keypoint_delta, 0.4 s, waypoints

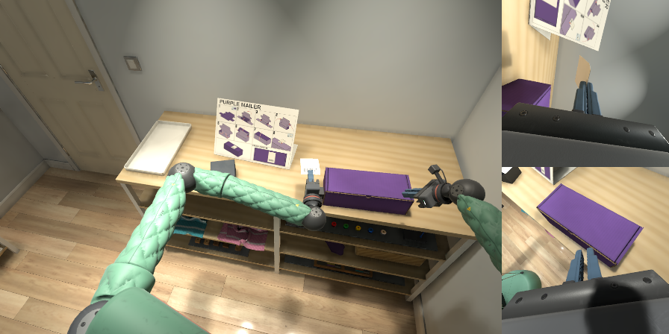R 522 879 638, -38 73 57, 80 -5 60, 8. L 181 878 752, 9 0 100, 0 -100 0, 0. Base. Camera 1902, -5 74 68, 100 7 0

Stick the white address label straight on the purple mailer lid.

R489495629489514459469516457 L615521484514496498513505498 B500500500
